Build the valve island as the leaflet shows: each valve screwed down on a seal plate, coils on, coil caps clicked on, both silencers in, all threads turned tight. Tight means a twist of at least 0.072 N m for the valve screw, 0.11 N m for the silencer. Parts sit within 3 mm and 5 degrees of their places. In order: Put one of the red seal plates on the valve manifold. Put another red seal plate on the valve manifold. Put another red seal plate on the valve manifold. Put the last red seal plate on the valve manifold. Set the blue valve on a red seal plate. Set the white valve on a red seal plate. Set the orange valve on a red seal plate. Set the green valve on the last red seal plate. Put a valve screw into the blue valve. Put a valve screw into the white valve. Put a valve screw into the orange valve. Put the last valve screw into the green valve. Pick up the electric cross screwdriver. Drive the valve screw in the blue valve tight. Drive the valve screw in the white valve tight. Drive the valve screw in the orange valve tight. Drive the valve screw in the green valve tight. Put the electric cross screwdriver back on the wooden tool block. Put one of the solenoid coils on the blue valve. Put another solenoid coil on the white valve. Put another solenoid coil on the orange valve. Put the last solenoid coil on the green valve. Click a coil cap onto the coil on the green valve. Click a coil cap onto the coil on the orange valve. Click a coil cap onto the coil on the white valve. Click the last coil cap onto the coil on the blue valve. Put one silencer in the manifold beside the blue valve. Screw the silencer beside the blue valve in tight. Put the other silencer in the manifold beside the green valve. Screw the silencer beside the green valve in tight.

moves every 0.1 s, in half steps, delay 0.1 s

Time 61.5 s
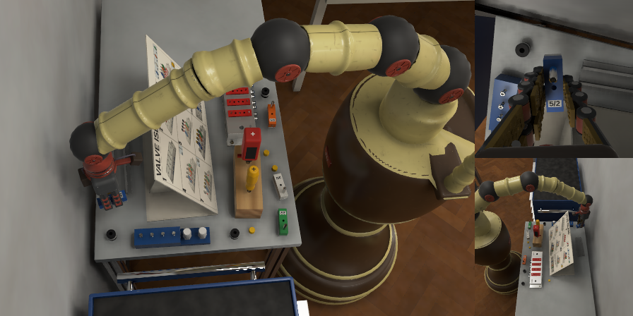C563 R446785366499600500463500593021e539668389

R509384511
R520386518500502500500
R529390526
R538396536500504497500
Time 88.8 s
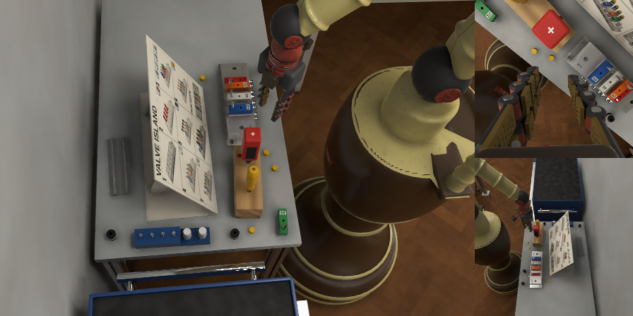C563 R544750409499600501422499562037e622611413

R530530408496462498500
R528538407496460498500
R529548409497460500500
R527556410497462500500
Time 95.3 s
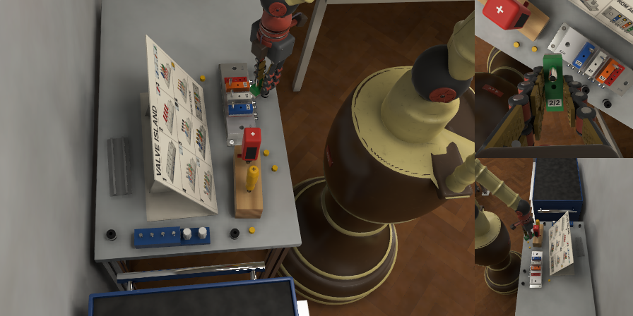C563 R538749431500600498438502578021e617611416

R473532603503538500500
R474540601503538500500
R478552596503536500500
R478562590504534502500
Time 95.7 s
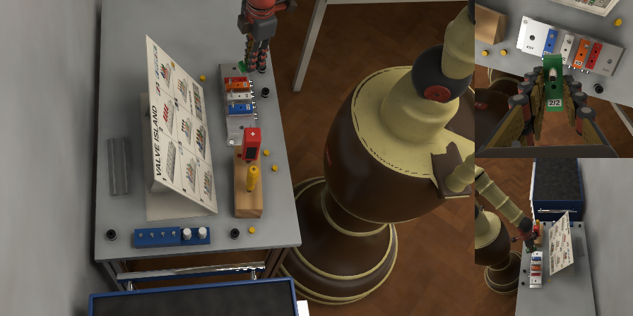C563 R532757452501600498461502592021e605615424

R481574581503530500500
R483582571503526500500
R487592557503522500500
R490598544504518502500
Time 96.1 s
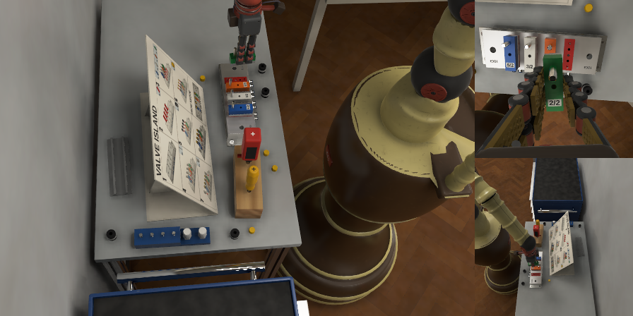C563 R528773468501600499482501598021e590624436

R496600529503514503500
R498592517501508502500
R501570507
R501546502
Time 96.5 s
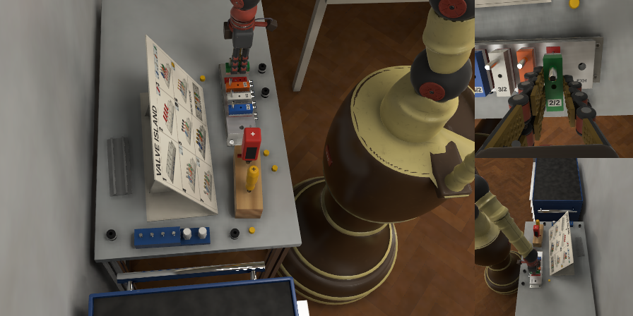C563 R526795474501600499490501599021e576638446

R503522497
hold
hold
hold
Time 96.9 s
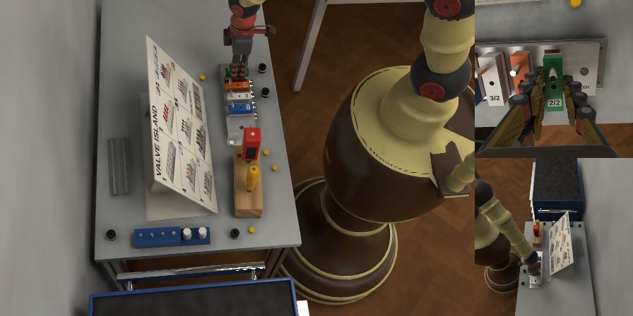C563 R526798474500600500490500599021e574640447

R500498500
hold
R502498499
R503502497501502502500
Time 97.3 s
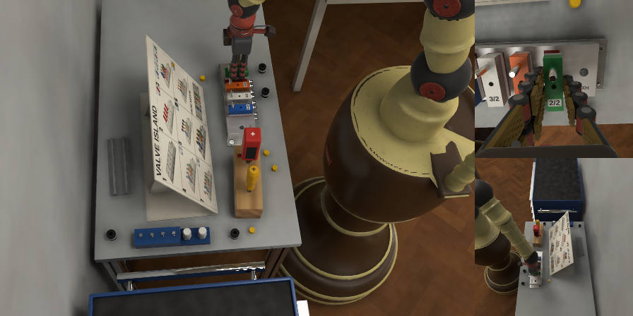C563 R526799474501600500490500599021e574640447

R503506497
R502508496500500503500
R502510496
R503512497
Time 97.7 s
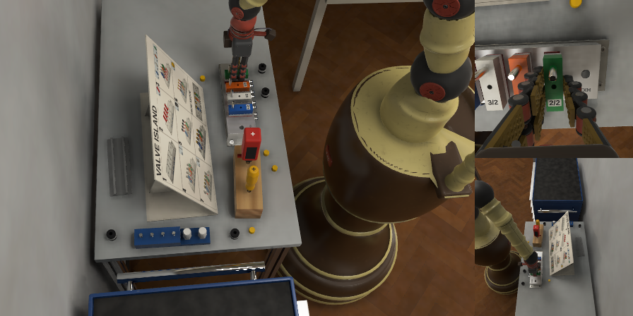C563 R526801474499600500490500600021e573642448

R503508500
R503502500
hold
hold
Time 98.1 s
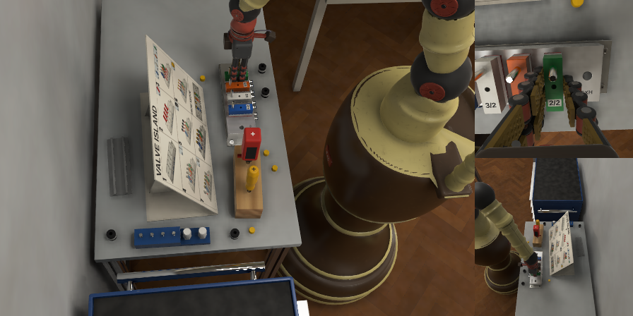C563 R526803474499600499490500600021e572643448

R502500499500500500510
R502500499500500500506e483496504
hold
hold
hold
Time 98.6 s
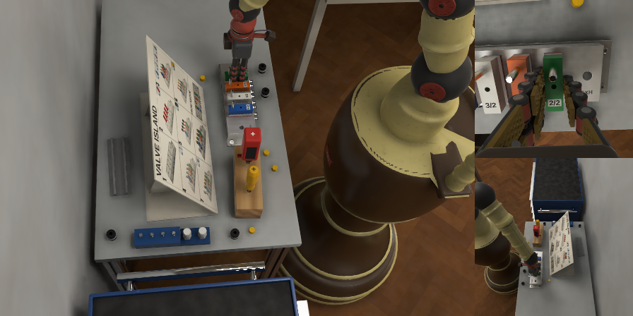C563 R526803474499600499490501600021e572642449

hold
hold
hold
hold
hold
